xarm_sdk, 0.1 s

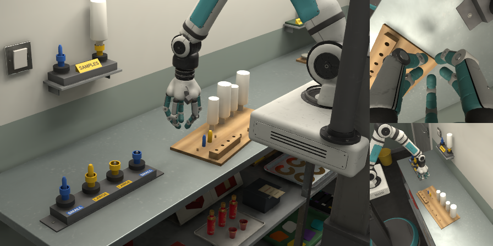R 506 57 137, 2 0 -100, 99 -11 2, 30, tips 0 -23 147, 22 -7 147, 14 19 147, -13 19 147, -22 -7 147. Base. Camera -490 1265 865, 57 -70 -42, -76 -64 4
arm.set_servo_cartesian([505.6, 56.9, 136.8, 179.0, -0.1, 83.5])
arm.set_gripper_position(161)
arm.move_thumb(0.0, -22.8, 146.7)
arm.move_index(21.8, -6.7, 146.6)
arm.move_middle(13.5, 18.6, 146.8)
arm.move_ring(-13.5, 18.6, 146.6)
arm.move_little(-22.0, -7.2, 146.7)
base.move(0.0, 0.0, 0.0)

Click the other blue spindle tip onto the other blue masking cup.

arm.set_servo_cartesian([500.9, 3.6, 128.0, 180.0, -0.1, 81.5])
arm.set_gripper_position(160)
arm.move_thumb(0.0, -22.9, 146.7)
arm.move_index(22.0, -6.7, 146.5)
arm.move_middle(13.7, 18.7, 146.8)
arm.move_ring(-13.2, 18.2, 146.6)
arm.move_little(-22.1, -7.2, 146.7)
